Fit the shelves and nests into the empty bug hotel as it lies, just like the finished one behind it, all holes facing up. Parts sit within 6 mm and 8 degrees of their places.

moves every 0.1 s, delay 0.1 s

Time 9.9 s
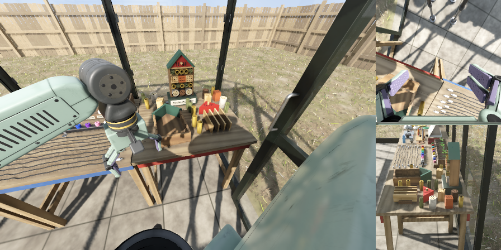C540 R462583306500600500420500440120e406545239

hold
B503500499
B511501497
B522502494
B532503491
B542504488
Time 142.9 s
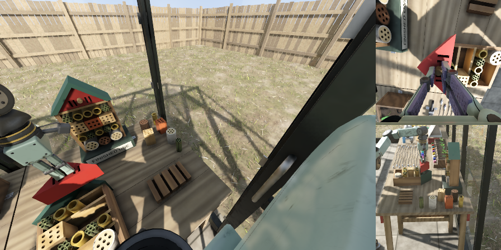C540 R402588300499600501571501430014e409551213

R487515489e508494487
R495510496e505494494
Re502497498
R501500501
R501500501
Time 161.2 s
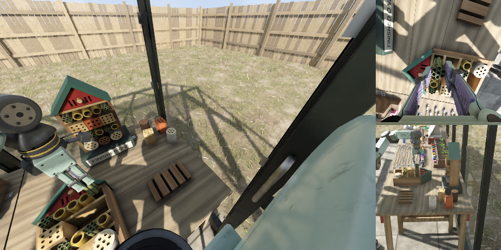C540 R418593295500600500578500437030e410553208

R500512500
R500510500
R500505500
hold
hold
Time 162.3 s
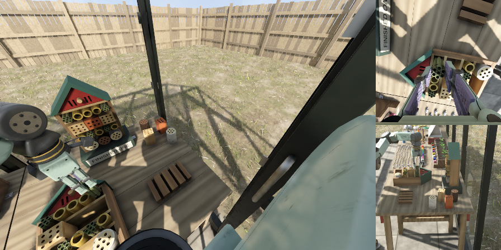C540 R417598295500600500578500437030e410556207

R500522500
R500525500
R500525500
R500522500
R500518500
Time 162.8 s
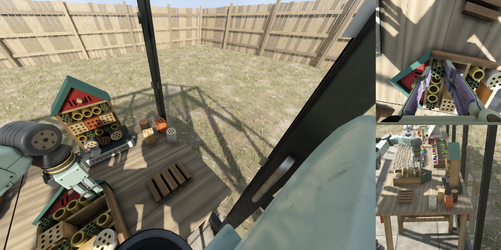C540 R417610295501600500578499437030e409561206

R500515500
R500508500
hold
hold
R500500500500500500510
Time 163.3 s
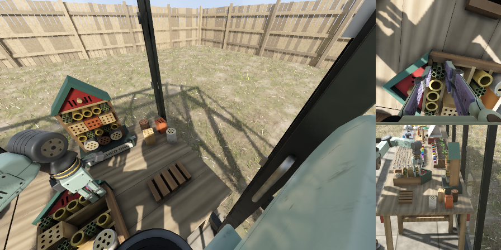C540 R417615295501600500578500437030e408564206

R500500500500500500508
hold
hold
R500493501
R501480501
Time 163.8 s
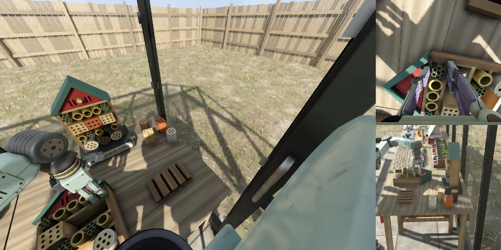C540 R417615295501600500578500437039e408564206

R505474511500496500500
R512478529500490500500
R518487545500485500530
R522495554500480500500
R524499558500476500500
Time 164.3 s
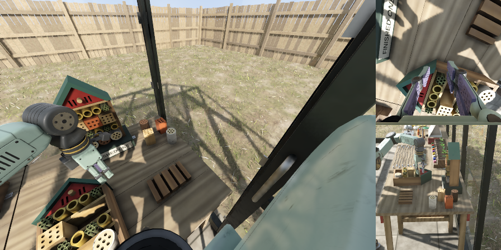C540 R423605310501600500588500452042e406555218

R524500558500474500500
R524500559501473501500e501494564
R524500558501472501500e503503564
R524501559501472500500
R522501559501474500500
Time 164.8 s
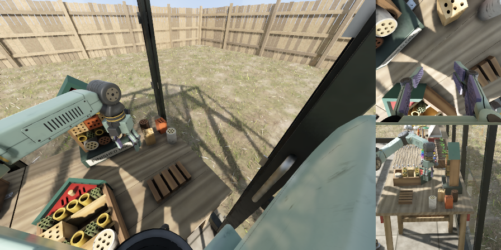C540 R436605342500600499600500501069e405549254

R518500559501476500500
R513500561501478500500
R507505551501483501500
R504512536501489501500
R501513519501495500500
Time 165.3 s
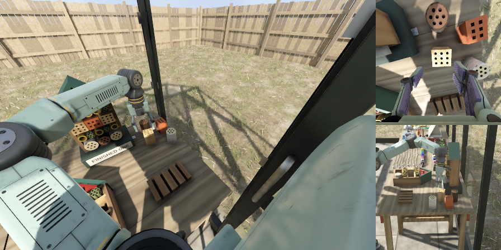C540 R444606372500600499592501539069e416548284

R499507507
hold
R499500499501500501500
hold
hold
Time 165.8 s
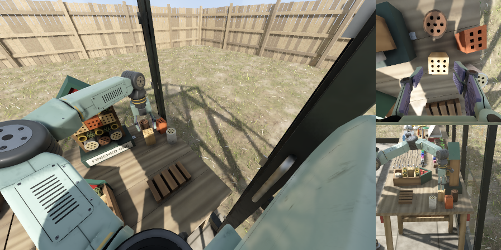C540 R444609375499600500591500541069e418550288

R500510500
R500519500
R500522500
R500519500500500500479
R500511500
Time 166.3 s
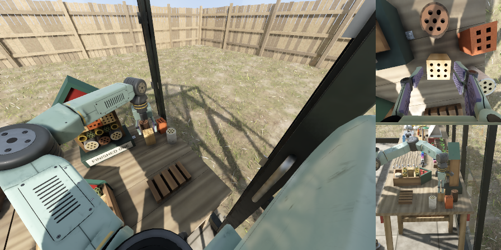C540 R444616375499600500591501541069e417552289

R500505500
hold
R500500500
hold
hold
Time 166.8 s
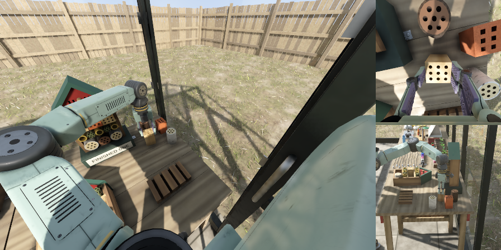C540 R444618375499600500591501541053e416554289

R500500500500500500493
hold
hold
R500487500500500500504
R500473500
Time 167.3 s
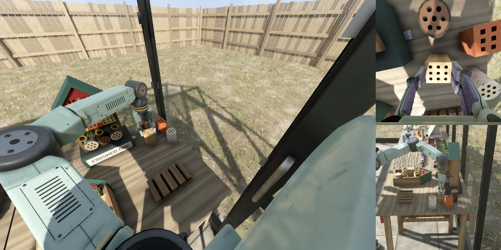C540 R444618375499600500591501541053e416554289

R500462500
R500457500
R501457497
R501459491e503485493
R501467476500498500500e492496483
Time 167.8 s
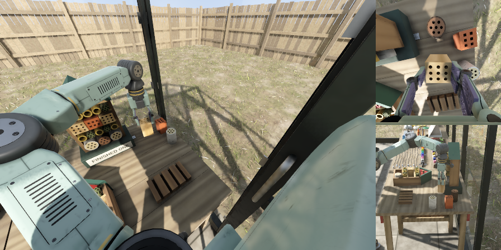C540 R444598374500600500591500541053e419545287

R502477460500497500500e484498470
R500487448500496500500
R497495440499495499500
R491500438499494499500
R486501438499493500500
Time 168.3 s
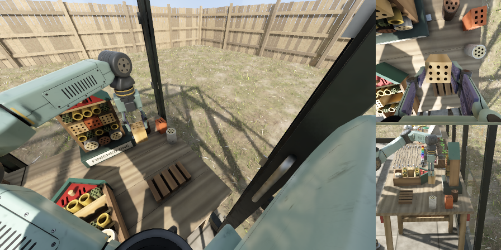C540 R444587349499600501588500547053e412541268

R482501438498493500500
R481501440498494499500
R480501439499494499500
R480501439499493500500
R480500439499493500500
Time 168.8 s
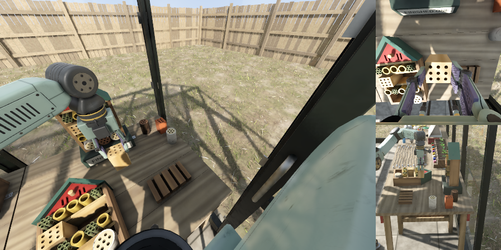C540 R434587316499600501582500558053e407543234

R480500441499494500500e514510436
R481501443499495500500e518511440
R483503449499496500500
R488509464
R494515480e511507477
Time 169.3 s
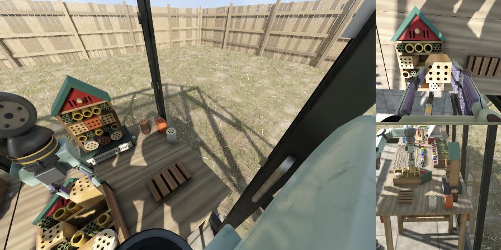C540 R424588286498600501576501566053e415550201

R498512492e507499489
R499505498
hold
hold
R500507500
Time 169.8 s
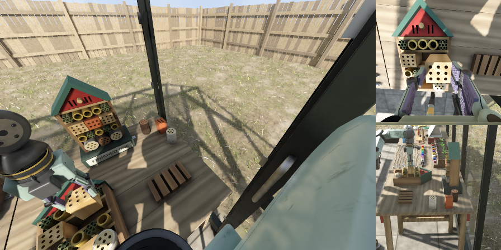C540 R423592283499600500576501565053e418551195

R500514500
R500519500
R500520501
R501523500
R501526501
